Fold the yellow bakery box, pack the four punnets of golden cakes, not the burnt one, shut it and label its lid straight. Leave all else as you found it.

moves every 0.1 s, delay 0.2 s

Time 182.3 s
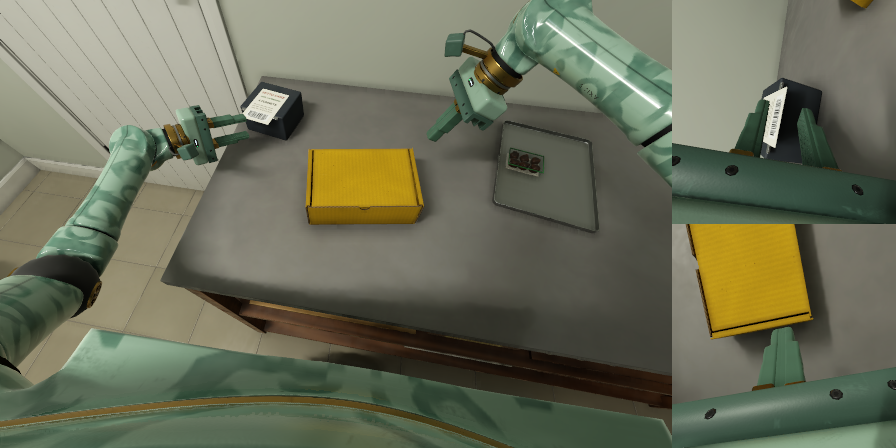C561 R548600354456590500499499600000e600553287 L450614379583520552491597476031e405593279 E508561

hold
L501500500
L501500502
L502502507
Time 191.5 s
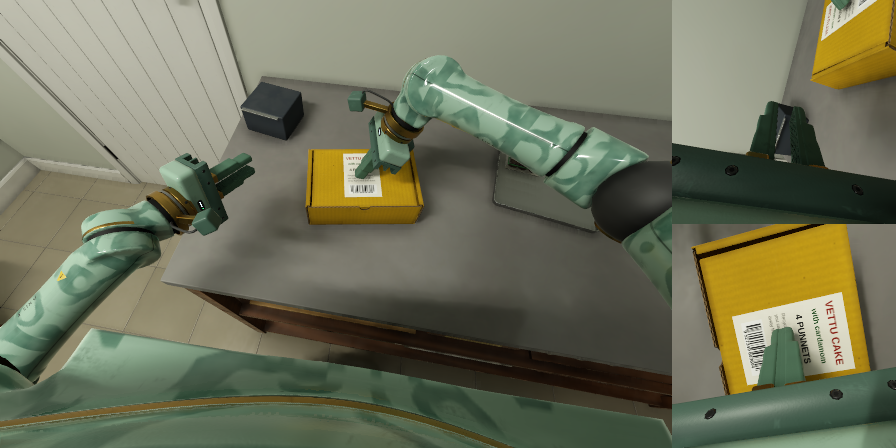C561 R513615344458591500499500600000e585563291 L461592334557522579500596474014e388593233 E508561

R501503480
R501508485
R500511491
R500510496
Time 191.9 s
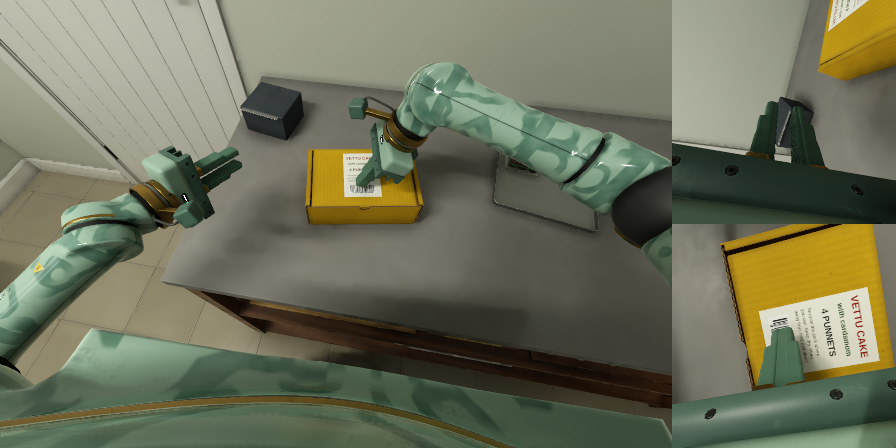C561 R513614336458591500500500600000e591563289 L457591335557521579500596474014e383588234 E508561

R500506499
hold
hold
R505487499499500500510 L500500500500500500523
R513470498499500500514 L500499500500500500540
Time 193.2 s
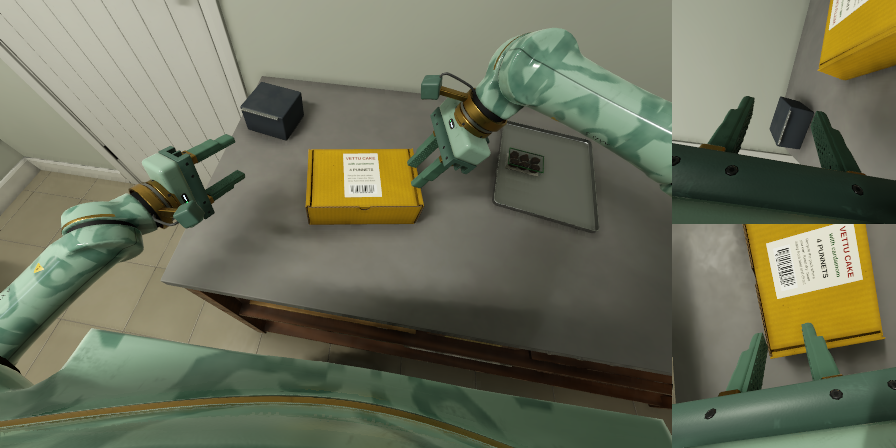C561 R542600332457590500499500600048e613554277 L457591335557521579500596474060e383588234 E508561

R549487496
R545488496
R529493497
R511497499
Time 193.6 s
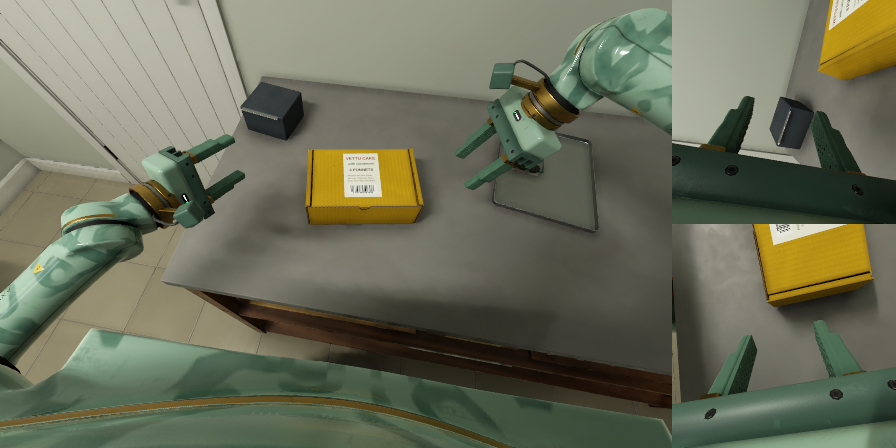C561 R560596330457590500500500600060e620551269 L457591335557521579500596474060e383588234 E508561

L500500500
hold
hold
hold
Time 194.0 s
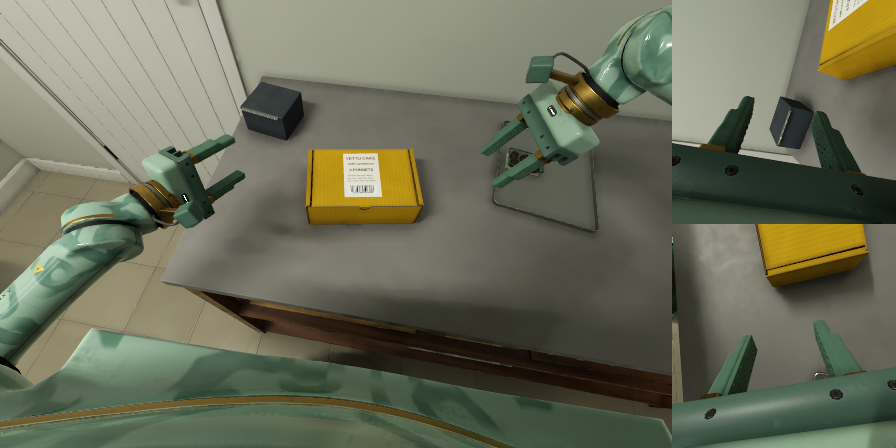C561 R568594330457590500500500600060e623550266 L457591335557521579500596474060e383588234 E508561

hold
L500499499
hold
hold
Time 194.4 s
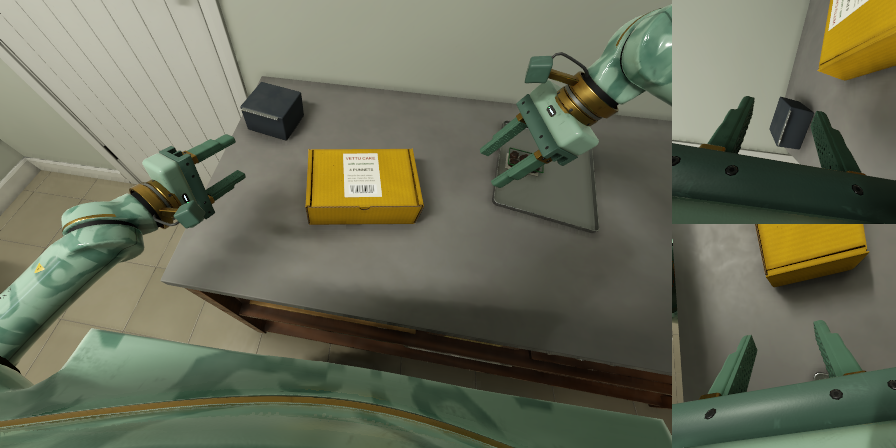C561 R567594330458591499500500600060e623550266 L457591335557521579500596474060e383588234 E508561

hold
hold
hold
hold
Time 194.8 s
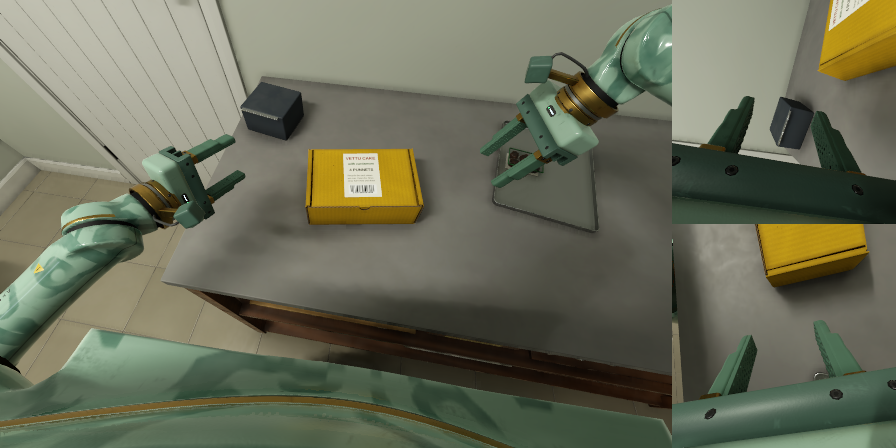C561 R567594330458591500500500600060e623550266 L458591335557521579500596474060e383588234 E508561

done
